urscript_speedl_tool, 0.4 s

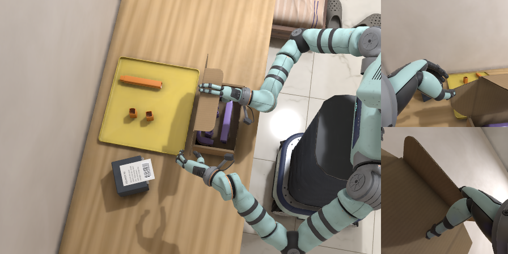R 28 1589 617, -89 43 16, -43 -90 8, 81, tips 13 -10 103, 18 90 104, 4 89 106. L -37 1572 401, -22 66 72, 97 24 7, 30, tips 13 -18 104, 18 -61 105, 3 -61 105. Base. Camera 2567, -2 95 30, 100 2 0

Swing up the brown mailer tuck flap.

speedl(in_tool([0.001, -0.039, 0.032, -0.54, 0.00, 0.01]), a=5) # right
rq_move(13) # right
set_thumb([0.000, 0.000, 0.000]) # right
set_index([0.000, 0.000, 0.000]) # right
set_middle([0.000, 0.000, 0.000]) # right
speedl(in_tool([0.001, 0.001, -0.003, 0.00, 0.00, 0.00]), a=5) # left
rq_move(158) # left
set_thumb([0.000, 0.000, 0.000]) # left
set_index([0.000, 0.000, 0.000]) # left
set_middle([0.000, 0.000, 0.000]) # left
set_base([0.000, 0.000, 0.000])
